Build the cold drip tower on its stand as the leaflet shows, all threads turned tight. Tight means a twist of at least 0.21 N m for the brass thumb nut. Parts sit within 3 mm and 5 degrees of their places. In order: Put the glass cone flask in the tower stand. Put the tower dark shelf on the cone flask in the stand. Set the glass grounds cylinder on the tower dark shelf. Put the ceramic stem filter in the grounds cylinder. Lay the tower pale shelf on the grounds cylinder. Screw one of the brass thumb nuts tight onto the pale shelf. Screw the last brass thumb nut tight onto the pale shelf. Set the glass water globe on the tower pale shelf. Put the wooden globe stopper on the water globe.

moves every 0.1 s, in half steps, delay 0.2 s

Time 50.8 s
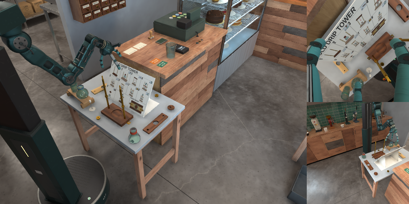C542 R427707585526596508457519412148t500416653i573542653m427542653e366694529

hold
R506500487501502498500t500506500i495497500m505497500
R516498467504504495500t500512500i490494500m510494500
R525498443507504491500i490494500m510494500
R535496423508506488500t500509500i491495500m509495500
R539500409508508486500t500506500i491495500m509495500
R540504405508510486500t500505500i491495500m509495500
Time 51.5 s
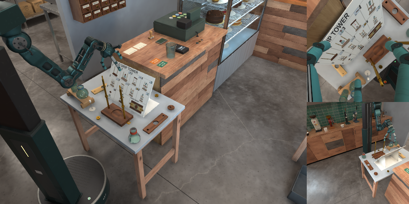C542 R431707577530595511456524413128t500427653i563536653m437536653e366696525

R536514404508512488500t500505500i491495500m509495500
R532524405507512490500t500507500i491495500m509495500
R527534406506512493500t500508500i491495500m510495500
R525540407504514495500t500508500i490494500m510494500
R520548410502516499500t500508500i490494500m510494500
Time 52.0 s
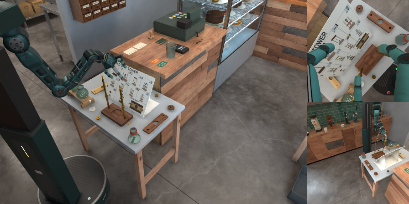C542 R441710552542590514451535420103t500436653i550529653m450529653e359702510

R515554413502516501500t500508500i490495500m509495500
R514558415500516500500t500508500i496497500m504497500
R514560417500516500500t500508500i496498500m504498500
R515560419499518502500t500510500
R516562417499518502500t500508499i487492497m513492497
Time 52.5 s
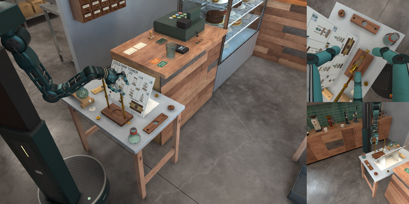C542 R446723529544589510441537428077t500449653i538522653m462522653e350704502

R519564420501518502500t500502500i499500500m501500500
R522566423501520502500t500505499i496498499m504498499
R525568426501522502500t500501500i506503501m494503501
R529570429502524501500
R529570436502524501500
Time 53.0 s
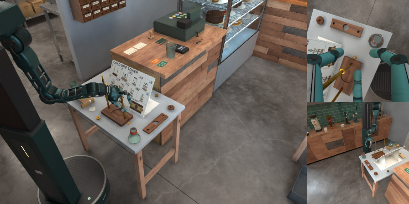C542 R451740507543590504429537440062t500458652i533519652m467519652e348705499

R529570442499522502500
R525564455499516502500
R518550472500510500500
R510532486500506500500
R502512494
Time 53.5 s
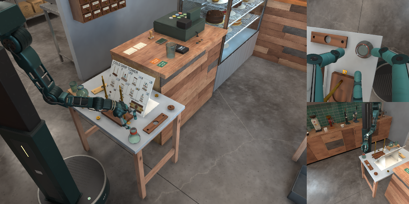C542 R458758492542591498419536455067t500458652i536521653m464521653e354703497

hold
hold
R501502502
R504518501
R508534500
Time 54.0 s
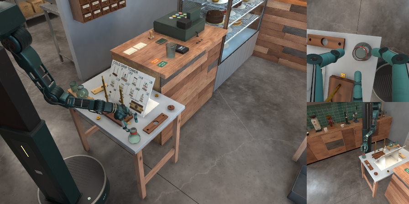C542 R459761491542591497418536456067t500458652i536521653m464521653e356703496

R510548501499500498500
R510552501
R508544500
R506530500
R502516501
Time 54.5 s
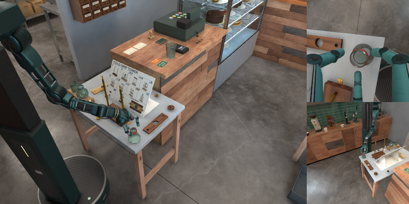C542 R461771491543590496418537456067t500458652i536521653m464521653e360702496

hold
hold
R500498500
Rt500502500i497499500m503499500
Rt500505500i496497500m504497500
hold
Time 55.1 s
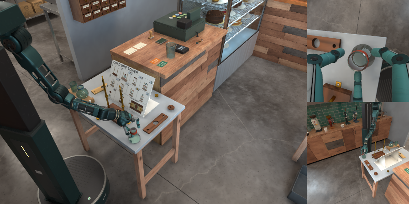C542 R461774491543590496418537456067t500458652i536521653m464521653e363701495

Rt500505500i496497500m504497500
Rt500505500i496497500m504497500
Rt500505500i496497500m504497500
Rt500505500i496497500m504497500
Rt500505500i496497500m504497500
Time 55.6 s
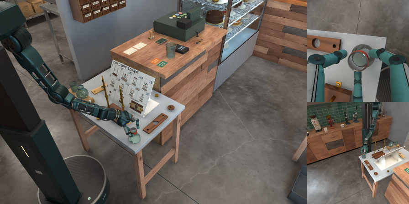C542 R461774491543590496418537456053t500465652i531518653m469518653e363701495

Rt500505500i496497500m504497500
Rt500505500i499500500m504497500
Rt500499500m505497500
Rt500503499i495497498m504498498
Rt500506498i490494497m507496497
Rt500511496i486492495m510494495
hold
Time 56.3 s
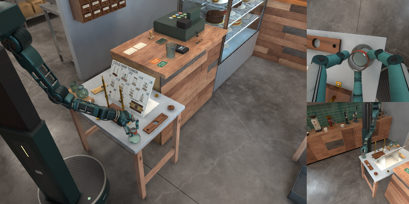C542 R461774491543590496418537456044t500470653i528516653m475514653e363701495

Rt500509497i488493496
hold
hold
R500486500
R498472501
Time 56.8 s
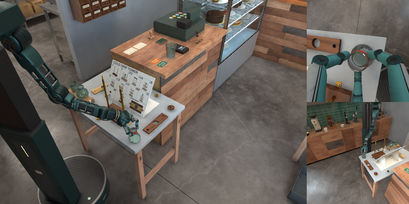C542 R461774491543590496418537456042t500471652i527515653m476514652e363701495

R490464505500496500500
R477464514500490500500
R457466527500484500500
R436468540500478500500
R425472551499472502500
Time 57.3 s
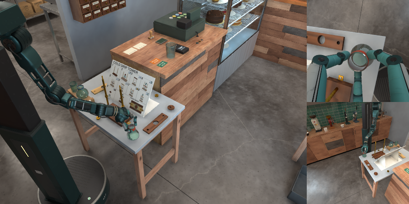C542 R458767493543590498420537452042t500471652i527515653m476514652e358702496

R421474556499470502500
R422480561500470500500
R425486566500470500500
R429492571499472502500
R436496577499474502500
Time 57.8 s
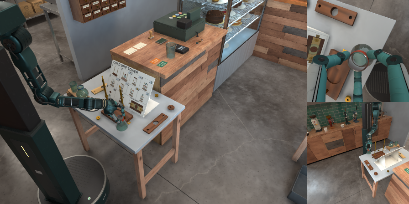C542 R438760508541591508435536433042t500471652i527515653m476514652e340705499

R445502584500474500500i488492495
R454504587498474499500
R471506585498476499500
R489510580500478500500i488492495
R505514576501478502500i489492495
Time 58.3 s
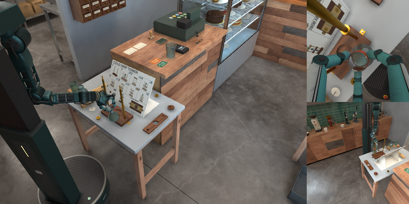C542 R423760530538591516453534419042t500471652i527515653m476514652e328705499

R514518568499480502500i489492495
R515520550500486500500i489492495
R508522529500492500500i489492495
R502514513i489492495
Ri489492496
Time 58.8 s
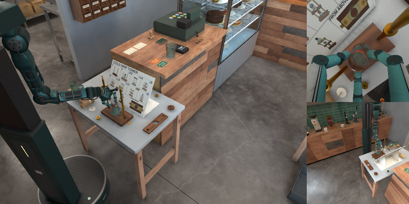C542 R425765547535591521466533412042t500471652i527515652m476514652e336705500

Ri489492496
Ri489492496
Ri489491496
R501504498500498500500i489491496
R501508498i489491495
R501508498i489491495
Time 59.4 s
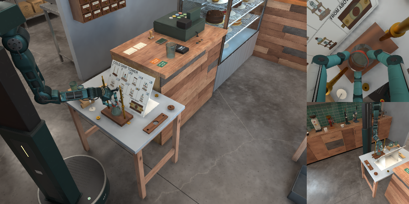C542 R425766548534591521467533412042t500471652i527515652m476514652e338705500

R501508498i489491495
R500508500i489491496
R500508500i489491496
R500508500499500502500i489491496
R500508500i489491495
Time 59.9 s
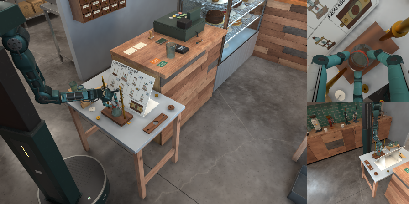C542 R425769547534591522467533411042t500471652i527515652m476514652e339705501

R498506499i489491495
Ri489491496
Ri490491496
R501504498i490491496
Rt500507498i492493497m507496498
